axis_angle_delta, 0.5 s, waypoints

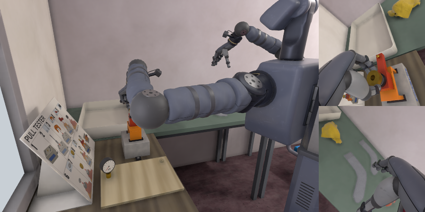R 500 -169 366, 0 0 -100, 100 0 0, 96, tips 15 -12 123, 21 106 124, 4 106 125, -13 107 122, -28 104 102. L 475 426 210, -1 0 -100, -100 3 1, 31, tips 15 -24 124, 24 -70 126, 6 -70 125, -10 -40 62, -21 -39 56. Base. Camera -292 768 505, 80 -51 -32, -54 -84 -1

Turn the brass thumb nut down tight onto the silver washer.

right position: 0.0 -0.1 -0.1
left position: 0.0 0.0 0.0; rotation: 0.00 0.00 -1.00 54.0; gripper: 1.6; thumb: 0.0 -1.2 -0.3; index: -0.1 0.7 -0.1; middle: 0.0 0.5 -0.1; ring: 0.0 -0.1 -0.4; little: 0.0 0.0 -0.3
base: 0.0 0.0 0.0
